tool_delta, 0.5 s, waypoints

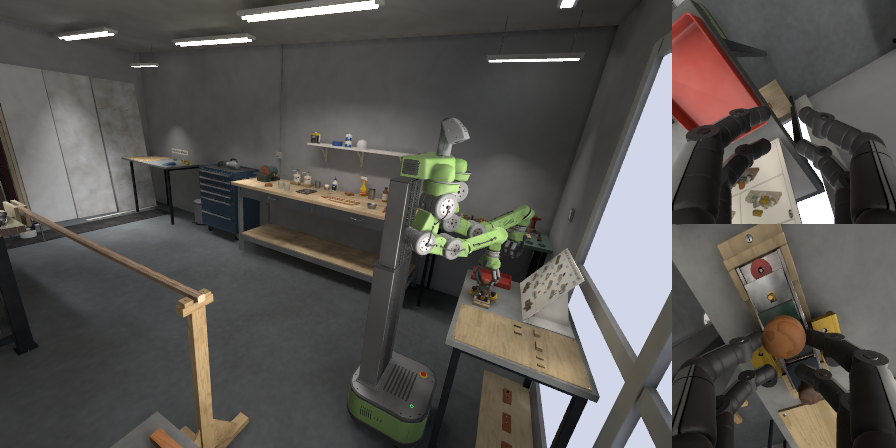R 813 694 1333, 0 100 0, 64 0 -77, 35, tips 18 -25 147, 18 26 147, -18 18 145, -18 -17 145. L 1081 631 1581, 0 100 0, 89 0 46, 26, tips 18 21 146, 18 -21 147, -18 -21 147, -18 21 147. Base. Camera 766, 3 32 95, 100 -8 0

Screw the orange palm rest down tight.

R509485498501500616485t500508498i500489497m500498499r500502499 L500500500500500500499t500500500i500500500m500500500r500500500 B500500500
